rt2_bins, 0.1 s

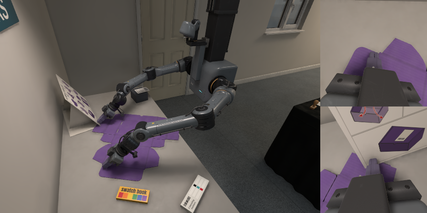R 794 -27 27, 74 6 -67, 9 -100 0, 0. L 775 352 21, 67 -13 -73, -19 -98 0, 0. Base. Camera 696 978 760, -27 -79 -55, -95 31 2

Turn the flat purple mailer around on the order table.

0 128 130 128 128 128 128 255 127 130 128 128 128 128 241 128 128 128
